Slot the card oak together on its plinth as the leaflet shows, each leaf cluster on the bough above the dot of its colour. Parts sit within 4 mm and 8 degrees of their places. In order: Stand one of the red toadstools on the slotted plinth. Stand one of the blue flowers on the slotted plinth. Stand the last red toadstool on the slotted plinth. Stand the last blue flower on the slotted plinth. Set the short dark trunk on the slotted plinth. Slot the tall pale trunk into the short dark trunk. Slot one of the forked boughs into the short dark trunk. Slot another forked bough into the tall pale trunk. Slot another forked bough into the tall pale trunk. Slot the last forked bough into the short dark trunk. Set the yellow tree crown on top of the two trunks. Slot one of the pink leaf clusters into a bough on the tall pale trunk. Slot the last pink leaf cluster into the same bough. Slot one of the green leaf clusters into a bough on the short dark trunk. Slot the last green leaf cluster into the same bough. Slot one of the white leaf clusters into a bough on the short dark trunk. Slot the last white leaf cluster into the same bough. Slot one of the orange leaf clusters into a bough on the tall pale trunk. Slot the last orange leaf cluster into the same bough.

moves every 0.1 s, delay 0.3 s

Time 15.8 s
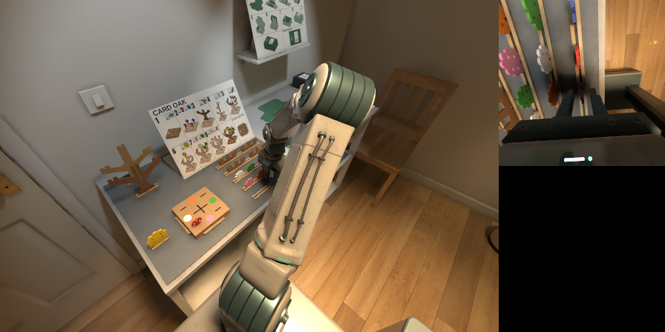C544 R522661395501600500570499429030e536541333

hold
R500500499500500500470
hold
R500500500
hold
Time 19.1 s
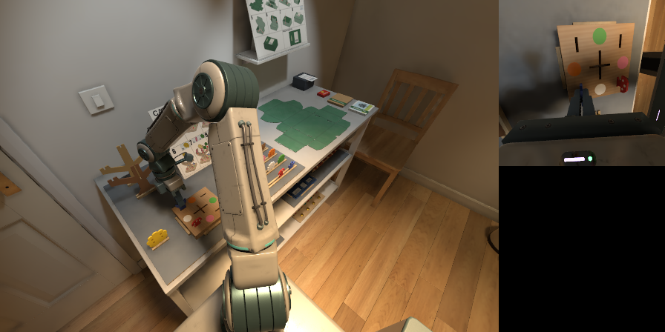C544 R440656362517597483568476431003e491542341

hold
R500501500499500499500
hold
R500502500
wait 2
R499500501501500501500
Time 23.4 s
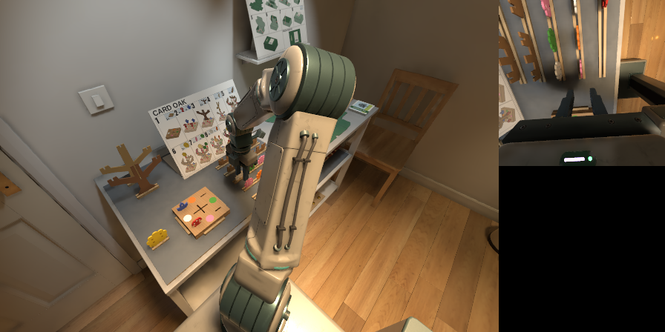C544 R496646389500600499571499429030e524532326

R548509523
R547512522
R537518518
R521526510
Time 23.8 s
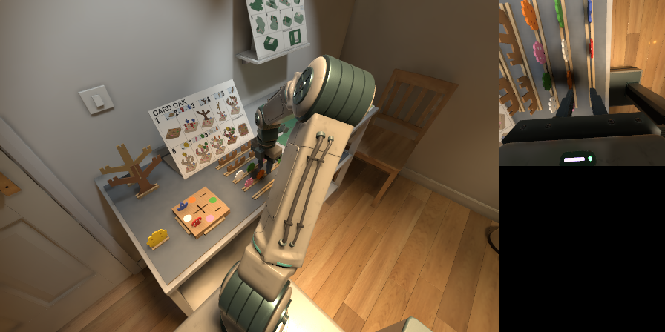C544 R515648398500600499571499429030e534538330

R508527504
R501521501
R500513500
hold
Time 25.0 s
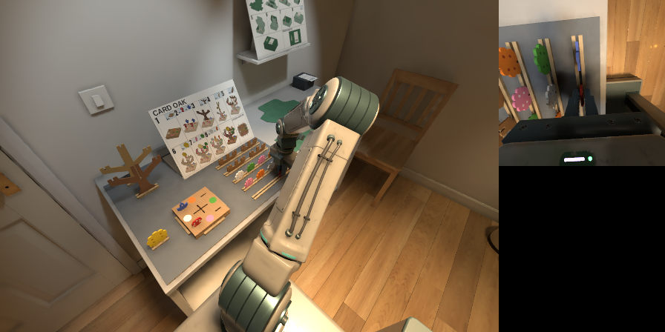C544 R534663407500600500571500429010e543549338

R500487500
R493480495
R481478486499500499500
R470481479497500498500
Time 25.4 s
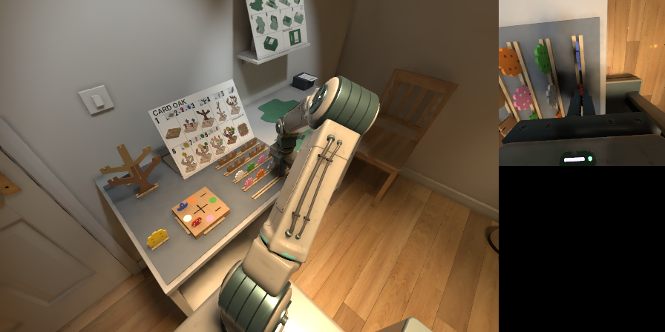C544 R534661407500600500571500429003e543549338

R463486474496500497500
R461490472496500497500e478484489
R460492471496500497500e479486490
R460493471496500497500e477487491
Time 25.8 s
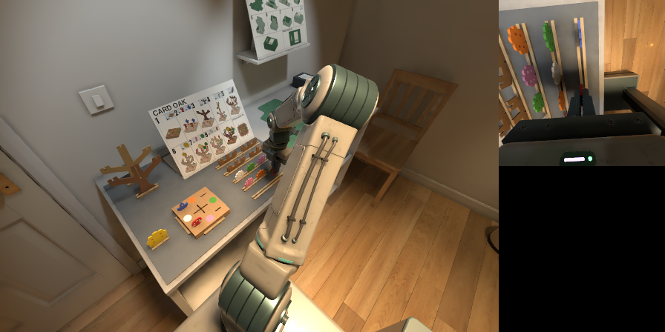C544 R527654402502600499571498429003e537542333

R459494471496500497500e476488492
R459495471496500497500e477490493
R460496471496500496500e479492495
R460498471496500496500
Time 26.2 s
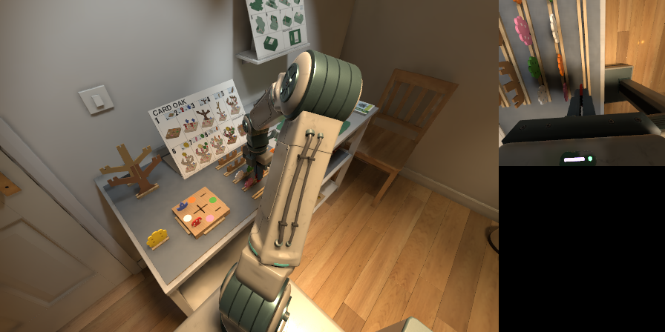C544 R507649388508599493570489430003e527535329

R459499471496500497500
R460500471497500497500
R462503473497500497500
R468508477497500498500
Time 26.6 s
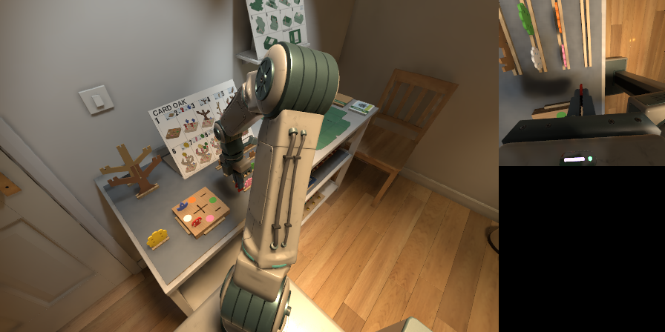C544 R490648375513598488570482430003e517532326

R475512482
R484514488499500500500
R492514495499500500500
R498511499
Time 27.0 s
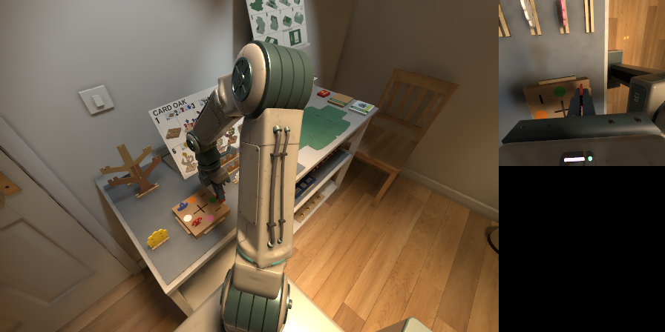C544 R476650365517597484569477431003e509531327

R500505500
hold
R500500500
hold
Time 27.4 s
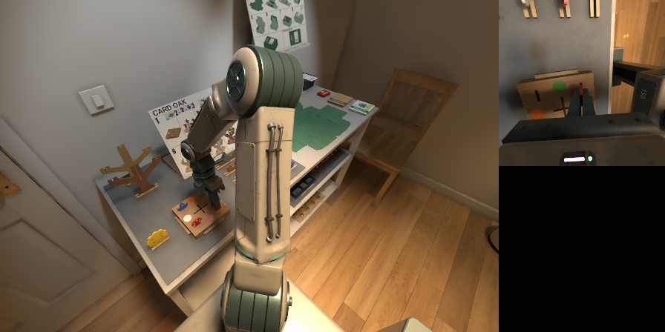C544 R472656362517597483568475431003e506534332

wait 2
R501501500
R501502501
hold
R500501500
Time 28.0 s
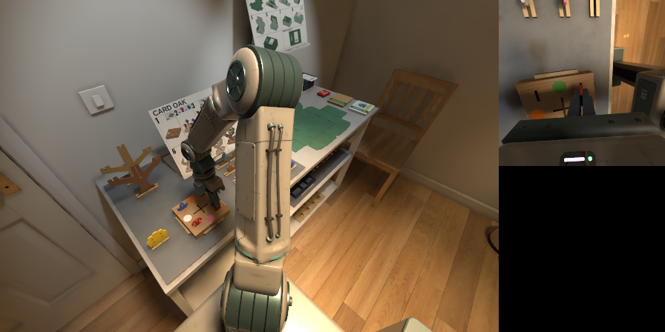C544 R472656362517597483569476431003e506534332

R500501500
R499501501
R499500501501500500500
R499500501502500501500
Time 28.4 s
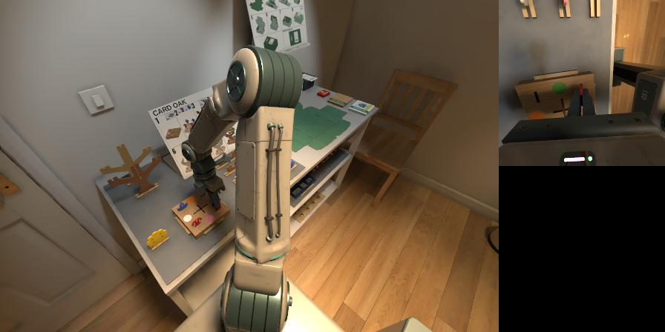C544 R472656362517597483569475431003e507534333

R500501500504500504500
R501501500506500506500
R502502499507500507500
R502503499507500507500
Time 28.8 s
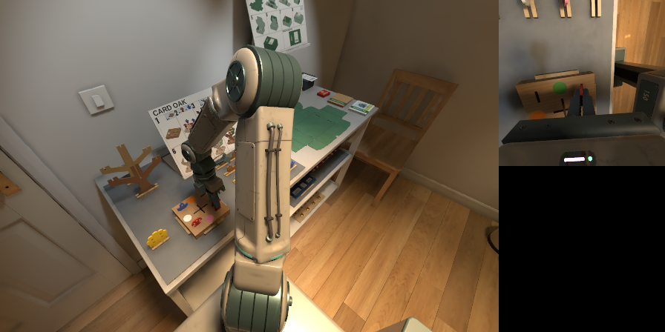C544 R472656362516597485569477431003e506534332

R502503499507500506500
R502504499506500505500
R502504499505500504500
R502505499
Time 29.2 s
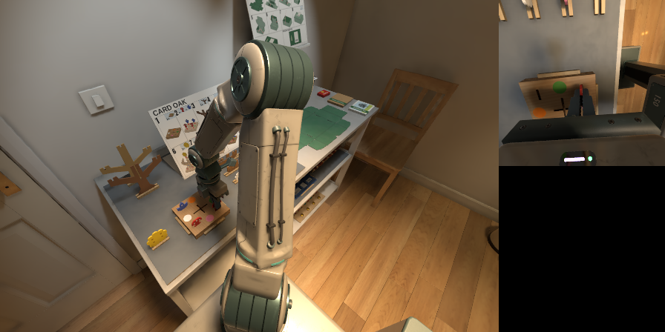C544 R472658362506600494570492430003e509531327

R501504500
R501503500
R501501500500500500500
hold
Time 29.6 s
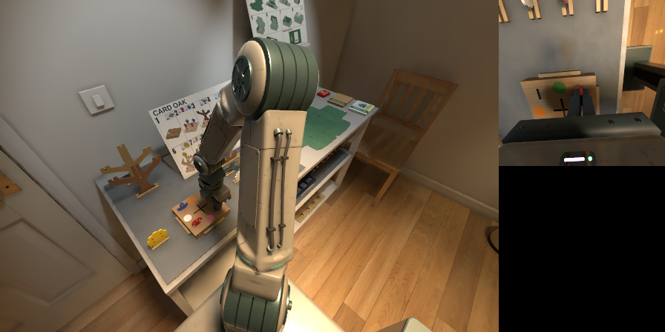C544 R473659361500600500571500429003e509529324

hold
R501500500500500500523
hold
hold
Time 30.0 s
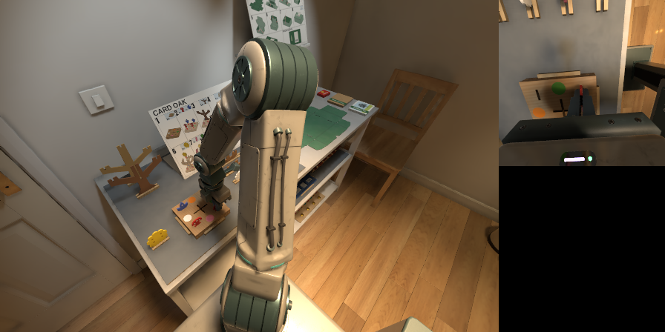C544 R473660361500600500571500429003e509530324

hold
R500497500
R500489500
R502479502
R510472508
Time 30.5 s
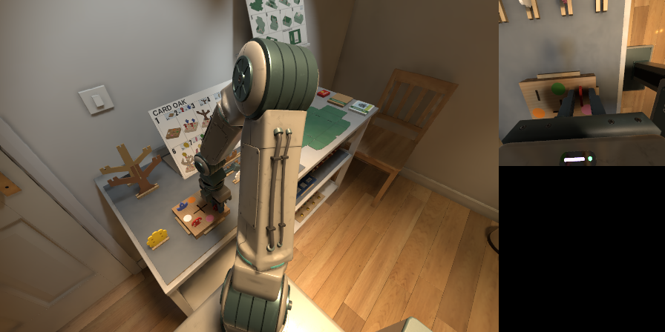C544 R473660361500600500571500429026e509530324

R520473516500500500504
R531481524
R538490530
R541495532e523507509
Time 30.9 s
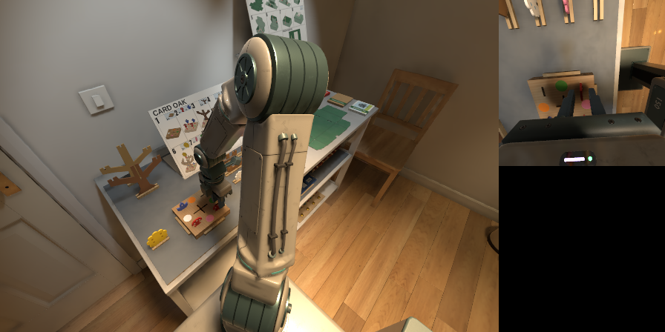C544 R475652363500600500571500429026e511527317

R541497532
R541499531
R541500532
R541501532
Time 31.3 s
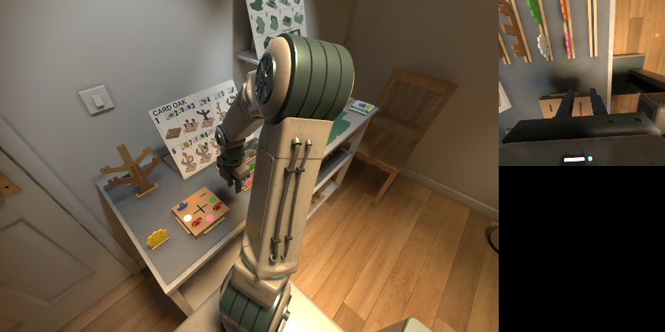C544 R490646375500600500571500429030e519527317

R541501531
R540501532
R540502532
R541504532
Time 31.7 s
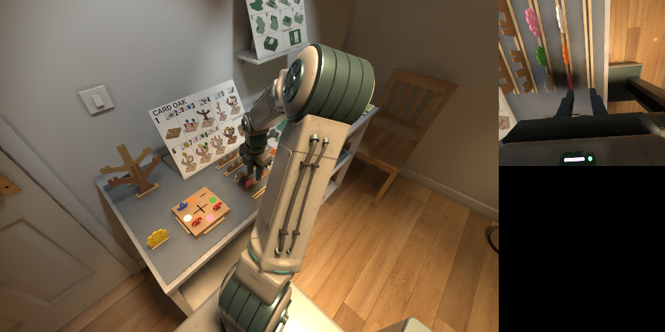C544 R507646389500600500571500429030e528532323

R541505531
R540506531
R539508530e521525518
R536513528e520528519
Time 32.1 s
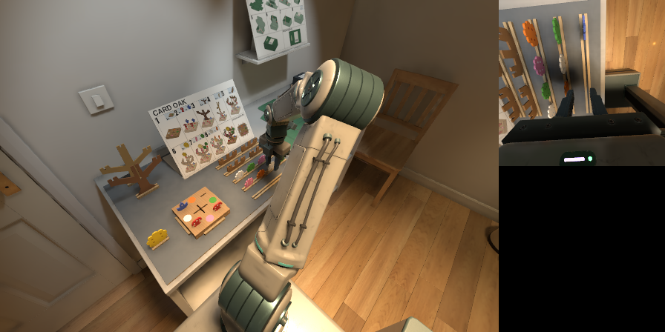C544 R523646401500600500571500429030e537540330

R530519523
R517525513
R505527504
R499522501
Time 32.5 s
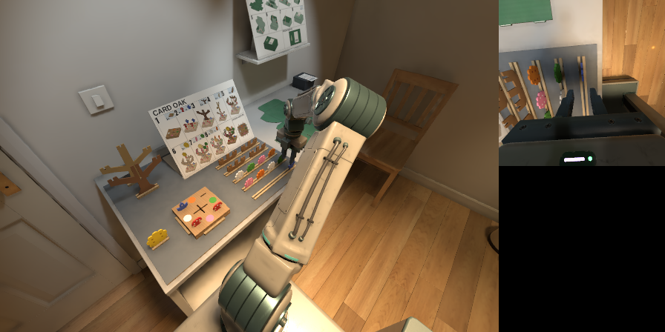C544 R542650416500600499571500429030e546550338

R499515500
R500507500
hold
hold
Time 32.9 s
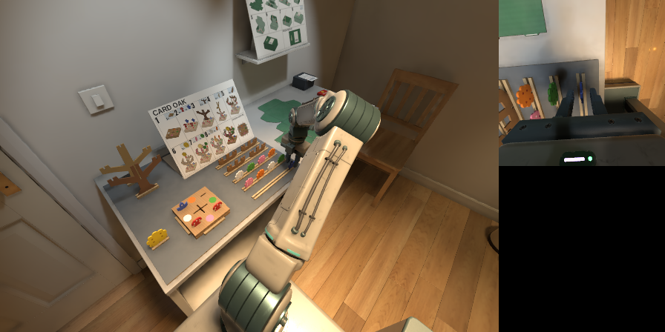C544 R546661419500600500571500429030e549558343

R499500500500500500470
hold
hold
hold
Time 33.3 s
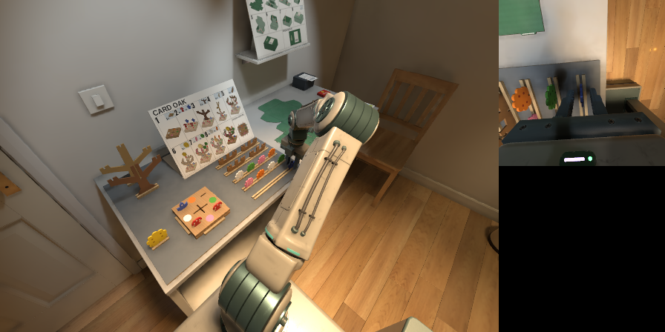C544 R546663419500600500571500429030e549558344

R500497500
R500488499
R495478497
R481473492499500499500
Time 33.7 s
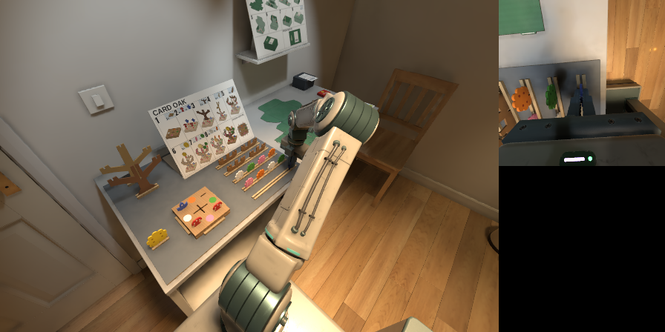C544 R546663419500600500571500429003e549558344

R467474486498500498500
R457480481497500498500
R452486478497500498500
R451492478497500497500
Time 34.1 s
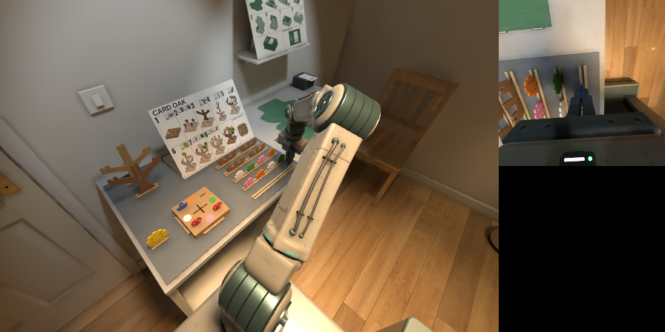C544 R540653417501600499571499429003e546553341

R450494477496500497500
R450496477496500497500e477489498
R450497477497500497500
R450498478497500497500
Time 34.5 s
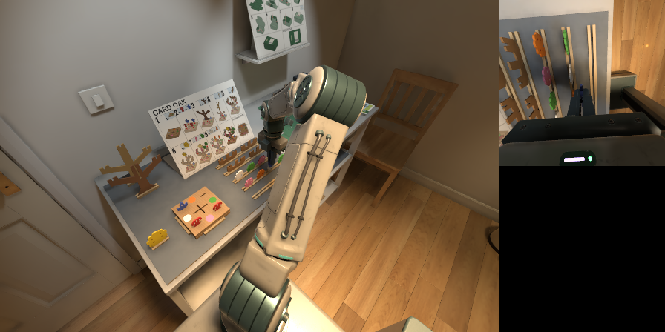C544 R520648407506600495570493429003e535544337

R449499478497500498500
R449500477497500498500
R450500477496500497500
R450501477496500497500
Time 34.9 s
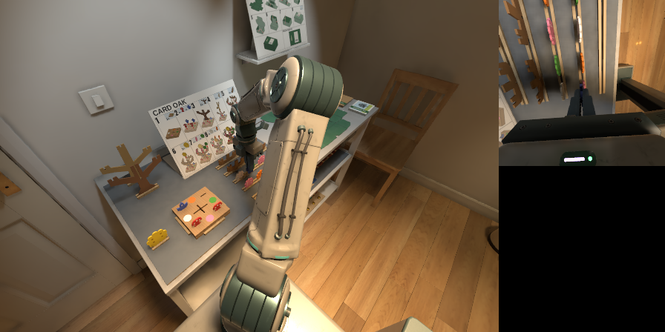C544 R498647397510599491570486430003e524539336

R450503478497500498500
R452505478497500498500
R455507480497500498500e478508511
R462511483498500498500e481509512
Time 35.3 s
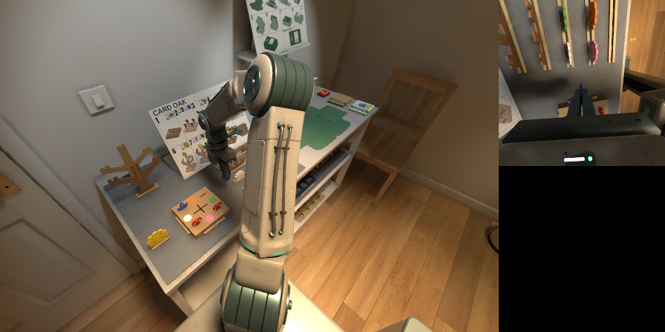C544 R477647387514598486569480431003e513538338

R472514488
R485515493
R495514498
R499508500
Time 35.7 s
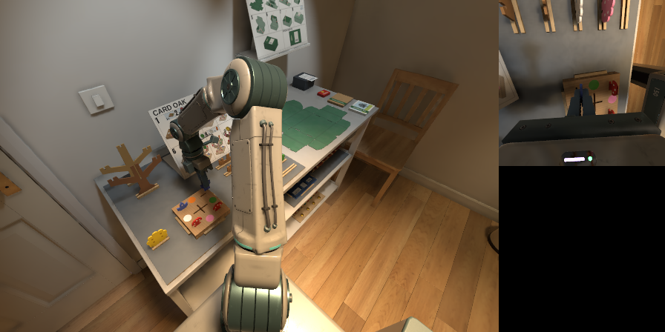C544 R459651379518597483569475431003e503541342

hold
hold
hold
hold
